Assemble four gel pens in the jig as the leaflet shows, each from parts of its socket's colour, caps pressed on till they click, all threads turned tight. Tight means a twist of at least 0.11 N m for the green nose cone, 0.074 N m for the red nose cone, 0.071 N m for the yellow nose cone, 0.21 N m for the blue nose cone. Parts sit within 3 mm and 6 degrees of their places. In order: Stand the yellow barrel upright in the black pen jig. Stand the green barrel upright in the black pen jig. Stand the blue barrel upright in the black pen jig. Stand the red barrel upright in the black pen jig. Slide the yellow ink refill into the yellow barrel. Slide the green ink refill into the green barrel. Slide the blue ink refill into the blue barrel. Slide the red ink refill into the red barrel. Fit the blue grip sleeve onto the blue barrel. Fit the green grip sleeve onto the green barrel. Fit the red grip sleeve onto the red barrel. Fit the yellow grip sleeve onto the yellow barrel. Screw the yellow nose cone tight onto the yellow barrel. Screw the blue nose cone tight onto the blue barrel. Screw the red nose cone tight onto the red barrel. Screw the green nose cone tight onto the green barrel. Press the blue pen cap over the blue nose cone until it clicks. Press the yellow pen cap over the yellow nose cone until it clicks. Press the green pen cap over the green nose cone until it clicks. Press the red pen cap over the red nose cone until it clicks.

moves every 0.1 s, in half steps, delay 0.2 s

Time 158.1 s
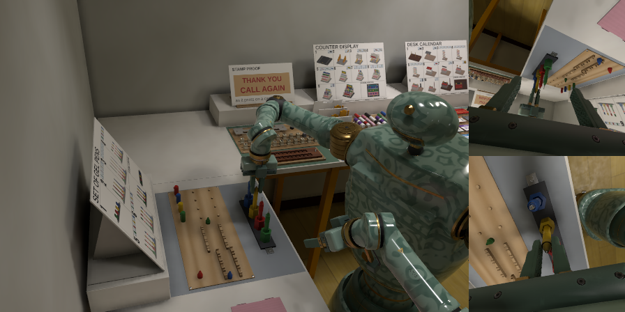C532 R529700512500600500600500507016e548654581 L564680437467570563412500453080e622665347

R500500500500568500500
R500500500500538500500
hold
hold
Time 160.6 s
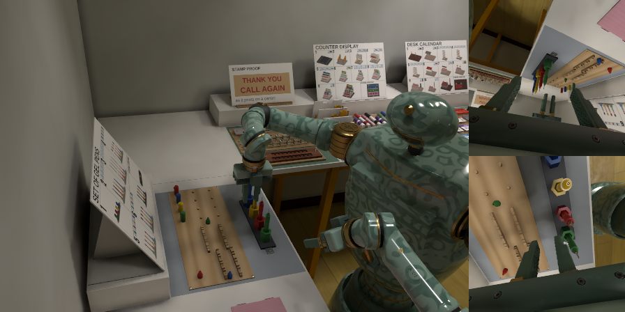C532 R521693488500600500595500533025e530653558 L564680437467570563412500453080e622665347

R467526394498408502500
R467526394498408502500
R469526396498410502500
R470528402498416502500
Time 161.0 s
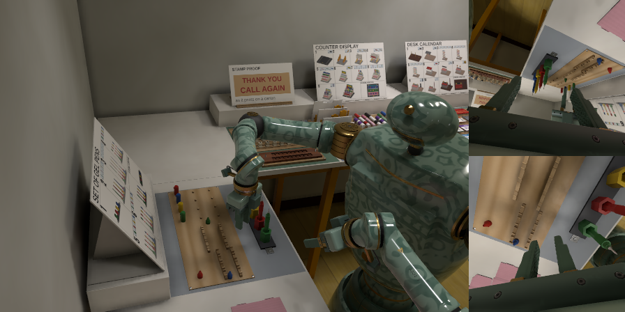C532 R515699466500600500554500584025e522652537 L564680437467570563412500453080e622665347

R476540428498438502500
R486552455498462502500
R495552481498482502500
R499540494
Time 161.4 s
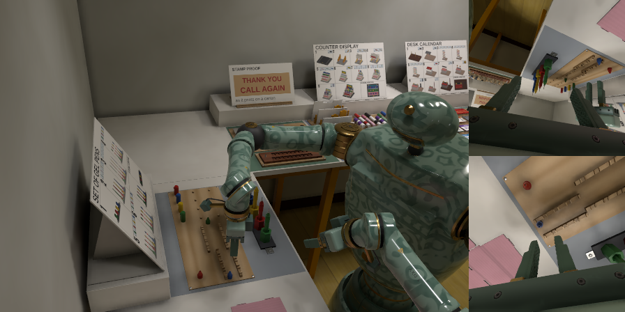C532 R509705446500600501500499600025e521652517 L564680437467570563412500453080e622665347

R500522500
hold
R500500502
hold
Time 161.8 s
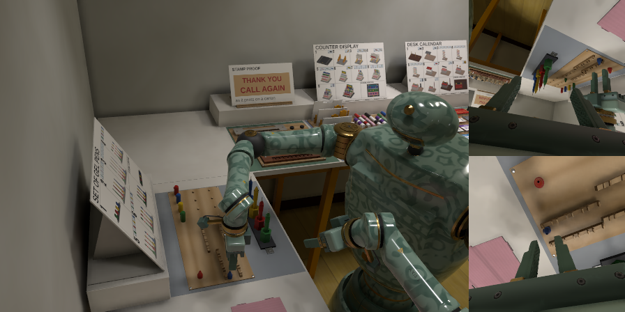C532 R508714444500600500492500600025e521657515 L564680437467570563412500453080e622665347

R500502500 Le492502499
R500518500
R500536502
R500546502
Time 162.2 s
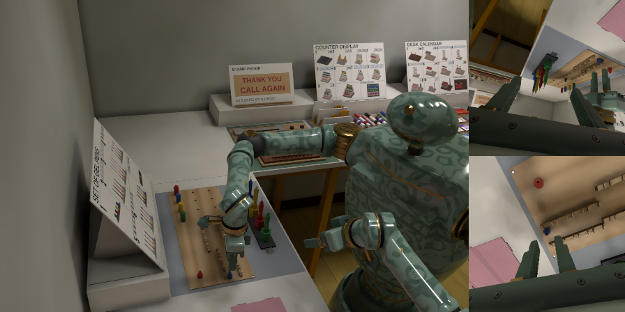C532 R508714444499600500492500600025e521657515 L564680437467570563412500453080e621665346

R502550502500500502500
R502540500
R500526500
hold
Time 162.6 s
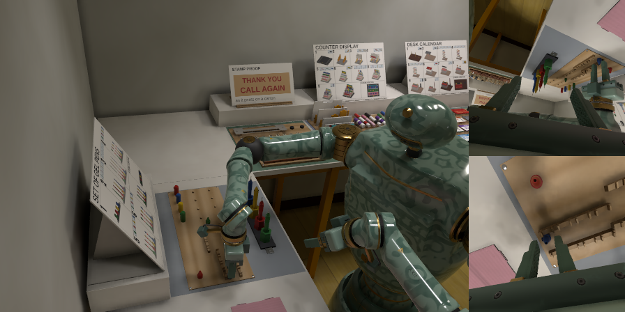C532 R508723444499600500492500600025e521663515 L564680437467570563412500453080e621665346

R502502502
hold
R500500500500500500484
hold
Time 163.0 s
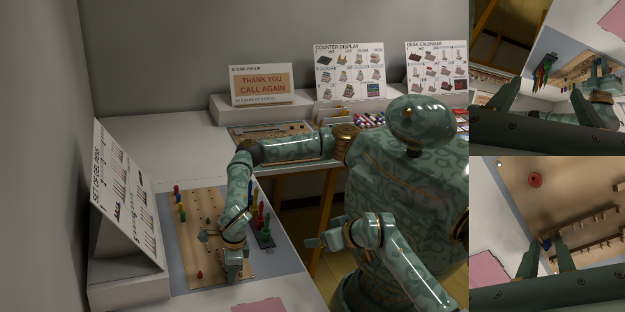C532 R508727444499600500492500600025e521665515 L564680437467570563412500453080e621665346

R502498500
hold
hold
R499498504502500500493
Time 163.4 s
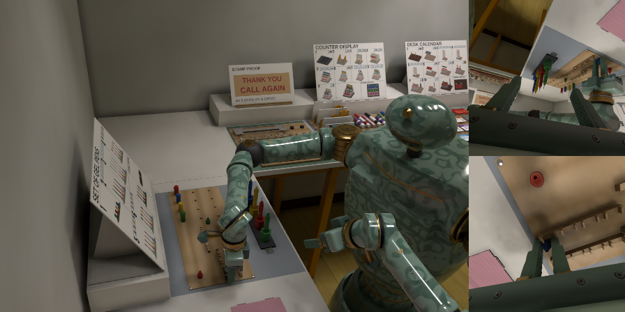C532 R508727443499600500491500600015e521665515 L564680437467570563412500453080e621665346

hold
hold
R499484504
R501468506500500500500
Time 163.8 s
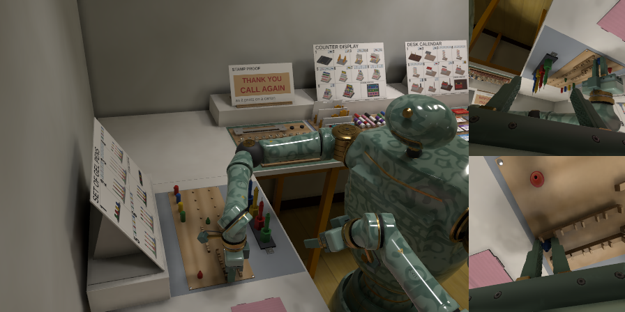C532 R508727443499600500491500600015e521665514 L564680437467570563412500453080e621665346

R504448517500490500500
R506438529502476500500
R512442554502452500500
R516452579500428500500
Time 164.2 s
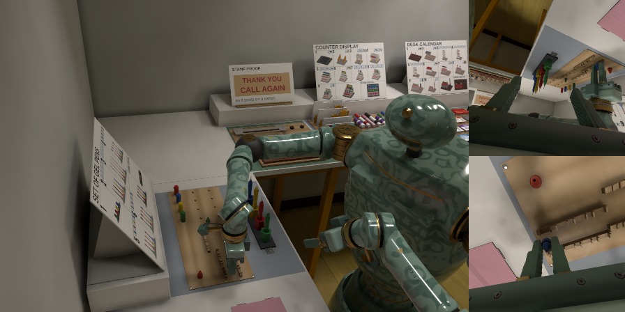C532 R508719446499600500486500599015e520661516 L564680437467570563412500453080e621665346

R522458596500414498500
R523458603502408498500
R523458603502408498500
R521460602502408498500
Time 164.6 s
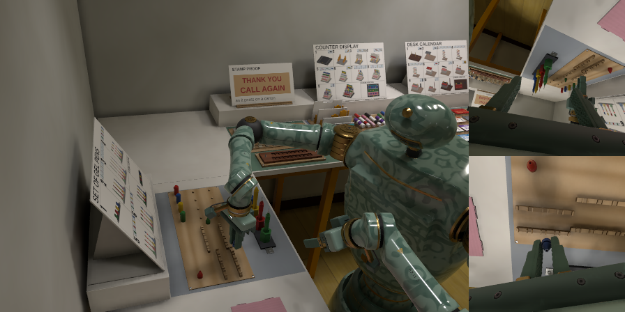C532 R511709462498600499438500579015e521653532 L564680437467570563412500453080e621665346

R521460602502406498500
R523458603502406498500
R523458603502408500500
R523460605502408500500
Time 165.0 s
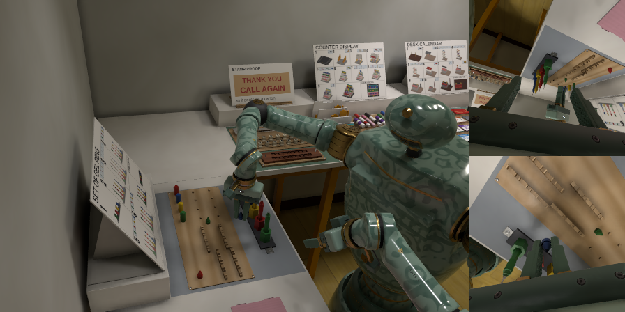C532 R516701483499600499403499523015e527646553 L564680437467570563412500453080e621665346

R523460605502406498500
R521460602504406499500
R521458602504406501500
R521462600504410499500
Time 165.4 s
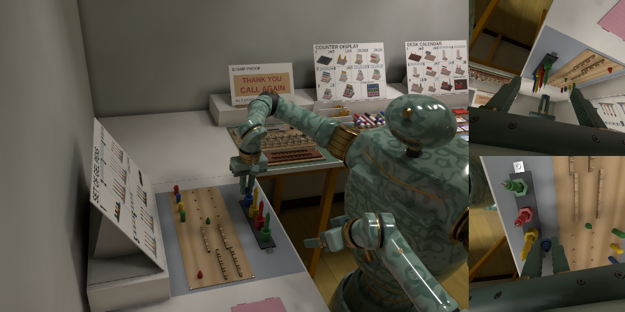C532 R520693505499600499409498458015e540645572 L564680437467570563412500453080e621665346

R519480586502424498500
R514500567502440498500
R507520537502466500500
R502530514502488500500
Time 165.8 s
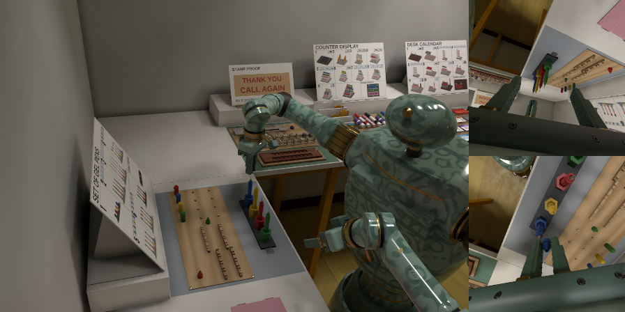C532 R524687524499600499449498414015e554652585 L564680437467570563412500453080e621665346

R502522502
hold
R500500500500500500500
hold
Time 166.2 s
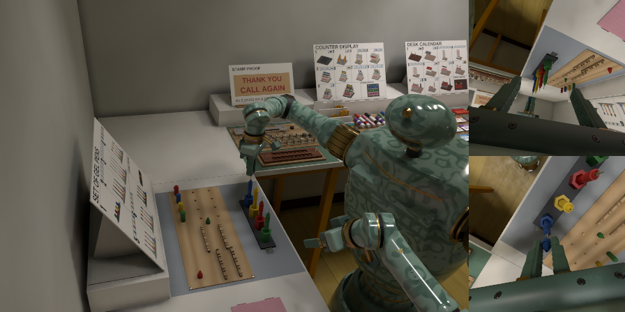C532 R525692527499600500457500410015e558655588 L564680437467570563412500453080e621665346

hold
R502502500498500498500
R502508498
R502520498498500498500
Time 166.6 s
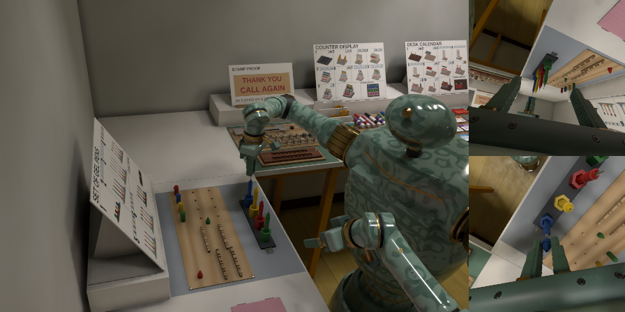C532 R524692527499600500457500410015e558655588 L564680437467570563412500453080e621665346

R502526498498496498500
R502526500498484500500
R502522500500470500500
R502514500500456500500
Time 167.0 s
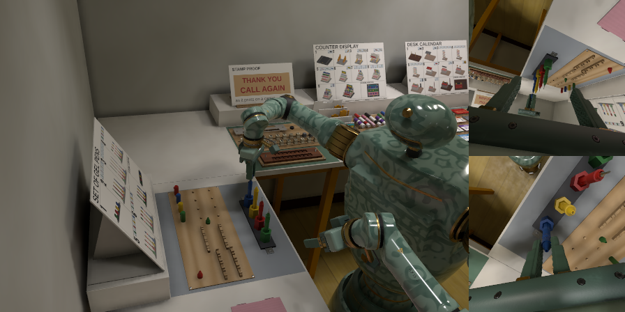C532 R525696526501600499460499409015e559656588 L564680437467570563412500453080e621665346

R500508500500448500500
R500506500500454500500
R500504500500468500500
R502502500500484500500
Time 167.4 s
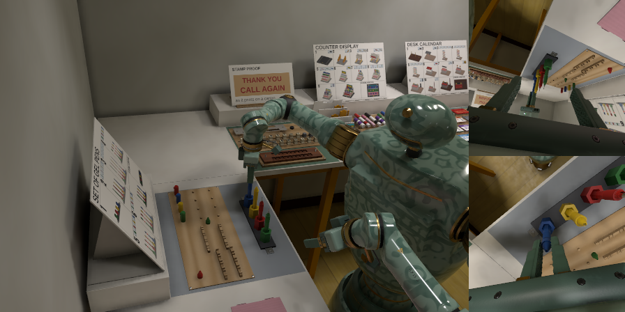C532 R525699526502600499491499400015e559656589 L564680437467570563412500453080e621665346

R500502500500494500500
hold
hold
R502502502500524500500
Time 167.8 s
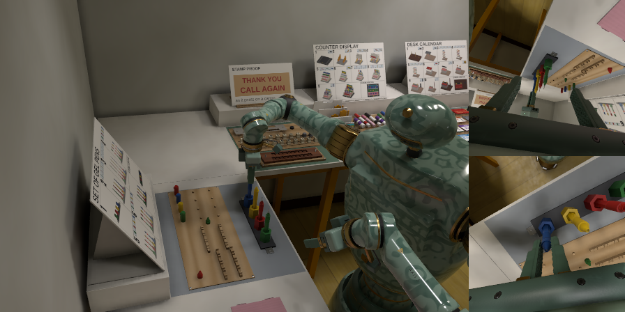C532 R525699526502600499502499400015e559656589 L564680437467570563412500453080e621665346

R502502502500552500500
R500502500502584500500
R500502500504606499500e498504498
R502502500504618499500
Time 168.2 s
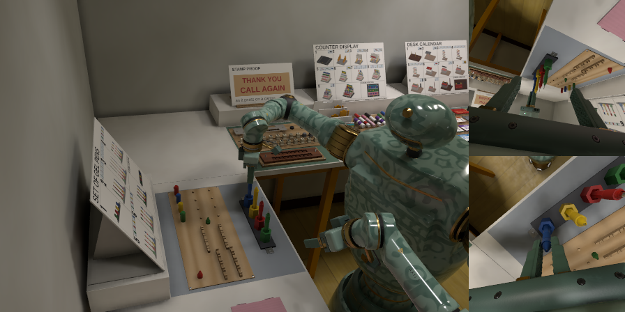C532 R525699526502600499478499402015e560656589 L564680437467570563412500453080e621665346

R502502502502622498500
R502502502502622498500
R502502500502622498500
R502502500504620499500
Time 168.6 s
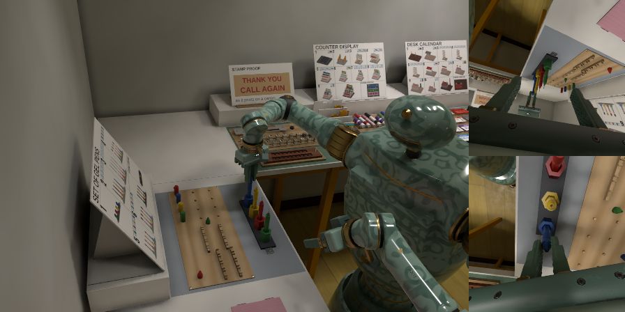C532 R525699526502600499413501450015e559656589 L564680437467570563412500453080e621665346

R502502500504620499500
R502502500502622498500e498508498 Le502500500
R502502500502622498500
R502502500502622498500
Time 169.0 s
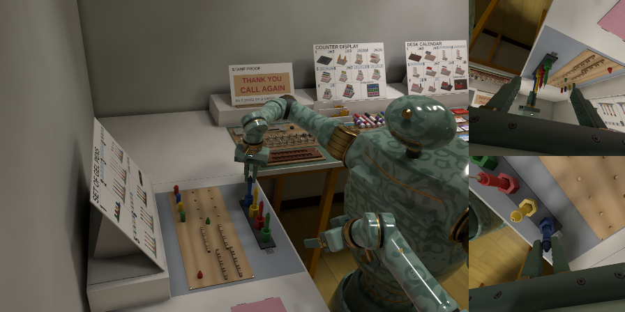C532 R525699526501600500406501533015e559656589 L564680437467570563412500453080e621665346

R502502500504620499500
R502502500504620499500
R502502500502620498500
R502502500502620500500
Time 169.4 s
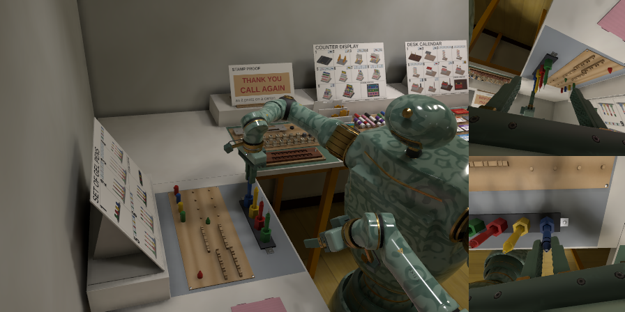C532 R525699526502600500465500594015e559657588 L564680437467570563412500453080e621665346

R502502500502620500500
R500502500502620498500e498506498
R500500500502620498500
R502500500502620498500
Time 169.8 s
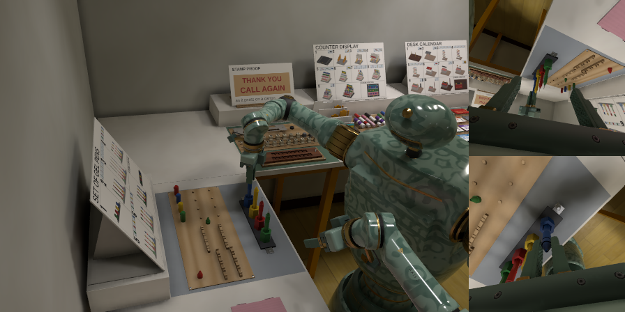C532 R525700526501600500548499588015e559657588 L564680437467570563412500453080e621665346

R502500500504620501500
R502500500504618501500
R502500500502620498500
R502500502502620498500
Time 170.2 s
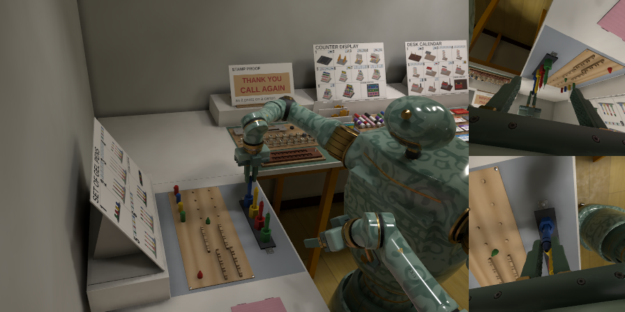C532 R525700526501600501598499520015e559657588 L564680437467570563412500453080e620666346

R502500500502614500500
R502500500502594500500
R502500500502568498500
R502500500500536498500
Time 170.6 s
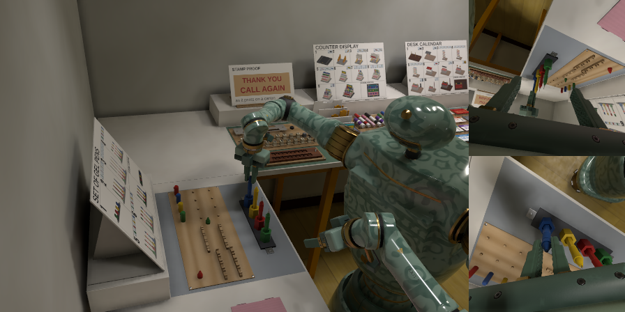C532 R525700526501600501581500441015e559657588 L564680437467570563412500453080e620666346

hold
hold
hold
hold
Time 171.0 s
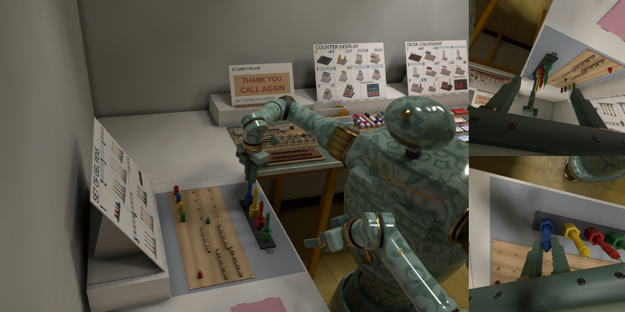C532 R525700526502600501565500424015e558657588 L564680437467570563412500453080e620666346

R502500500500476500510
R502500500498448500509
R500500500498416498500
R500498500498392500500
R500498500498380500500
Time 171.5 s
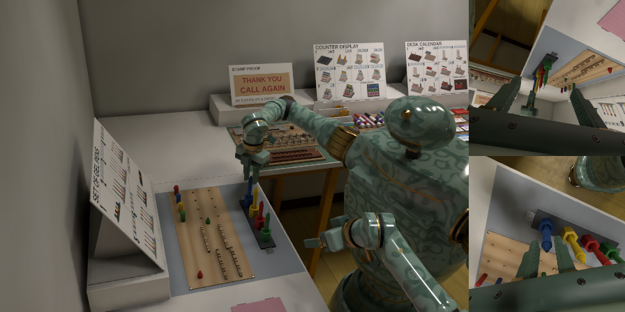C532 R525700526502600501582499443024e559657588 L564680437467570563412500453080e620666346

R502498500498378500500
R502498500498378500500
R500500500498378500500
R500500500498378500500
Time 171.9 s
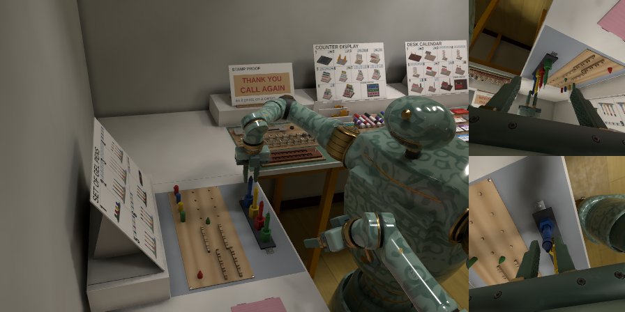C532 R525700526502600501597498525024e559656588 L564680437467570563412500453080e620666346

R500498500498378500500
R502498500498378500500
R502500502498378500500e504504503
R502500502498378500500
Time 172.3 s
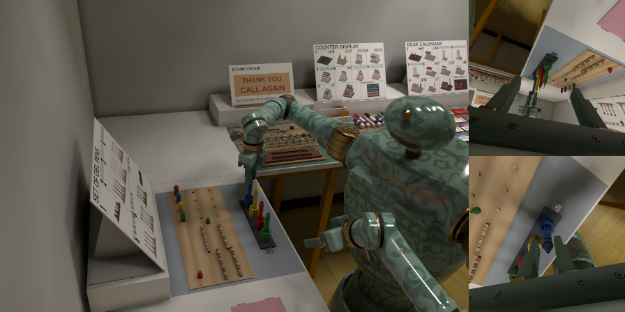C532 R525700526501600501542499591024e559656588 L564680437467570563412500453080e620666346

R500498500498380500500
R500498500498378500500
R502498500498378500500
R502498500498378500500
